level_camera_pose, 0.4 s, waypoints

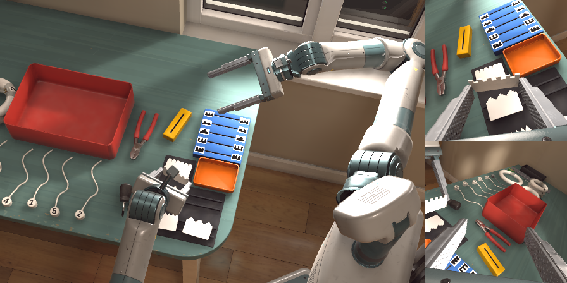R 57 1318 912, -90 42 -14, -26 -26 93, 94. L -57 1449 714, 20 74 64, 90 13 -43, 74. Camera 1561, 3 87 50, 100 -3 0
R514829478410542486474474593094 L486862429520574564590513457074

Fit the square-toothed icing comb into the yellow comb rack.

R496836464424561477453473584093 L479856442530575559574521436060
